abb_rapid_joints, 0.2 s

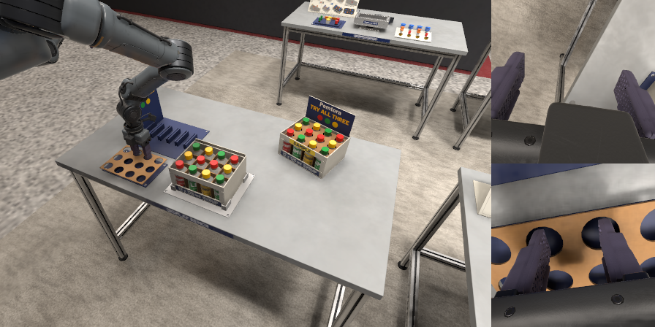R joints 56 14 -117 86 -51 -30 -25, 291 -57 28, 0 0 -100, 9 -100 0, 50. L joints 33 2 28 79 -37 -109 28, 576 393 285, 7 0 -100, 32 -95 2, 94. Torso joints 651. Base. Camera -284 -867 826, 63 36 -68, 50 -87 1
T_ROB_R: MoveAbsJ [56.2,14.0,-117.5,86.3,-51.5,-30.3,-25.1], vmax, fine, tool0;
T_ROB_R: g_MoveTo 50.0;
T_ROB_L: MoveAbsJ [32.7,2.3,27.7,78.8,-36.7,-109.2,28.3], vmax, fine, tool0;
T_ROB_L: g_MoveTo 94.0;
Set_torso [651.3];
Set_base [0.0,0.0,0.0];

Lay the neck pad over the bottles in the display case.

T_ROB_R: g_MoveTo 10.0;
Set_base [0.0,-0.1,0.0];
